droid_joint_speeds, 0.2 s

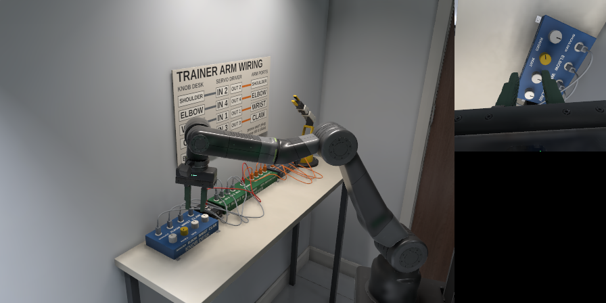R joints -26 42 36 1 98 -72, 653 225 955, 6 4 -100, 99 14 6, 34. Torso joints 220. Base. Camera 247 1079 1463, 32 -89 -34, -94 -33 -1

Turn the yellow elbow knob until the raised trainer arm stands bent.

[0.01, 0.47, -0.55, -0.04, 0.32, -0.50, 0.69, 0.000, 0.000, 0.000, 0.00]
